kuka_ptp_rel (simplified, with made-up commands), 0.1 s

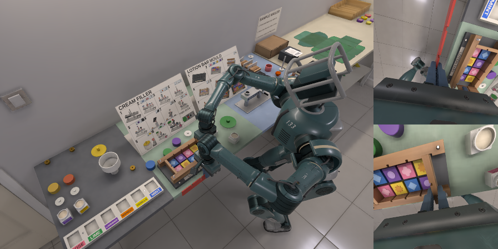R joints 110 6 -110 74 -65 79 112, 496 17 93, 0 1 -100, -76 -65 -1, 11. L joints 120 44 -107 87 -69 95 81, 496 248 183, 0 0 -100, 64 -77 0, 3. Torso joints 250. Base. Camera 522 760 1056, 6 -68 -73, -100 -3 -5

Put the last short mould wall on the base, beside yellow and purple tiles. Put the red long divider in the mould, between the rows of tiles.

R: PTP_REL {A1 0.10, A2 -0.14, A3 -0.85, A4 0.14, A5 0.39, A6 -0.81, A7 0.13}
R: GRIP(0.0)
L: GRIP(0.0)
